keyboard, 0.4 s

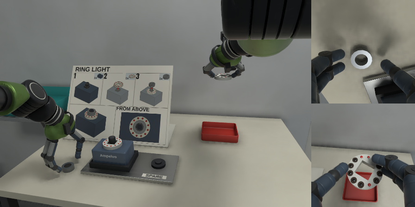R 220 174 753, 17 60 78, 99 -12 -12, 44, tips 0 -32 145, 12 22 145, -12 36 147. L -290 387 587, 0 100 0, 59 0 81, 56, tips 0 37 145, 12 -37 147, -12 -36 147. Base. Camera 419, -2 34 94, 100 5 0

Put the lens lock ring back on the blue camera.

R> x15 L> f8 s1 x9 thumb 0 -3 0 index 0 3 0 middle 0 3 0
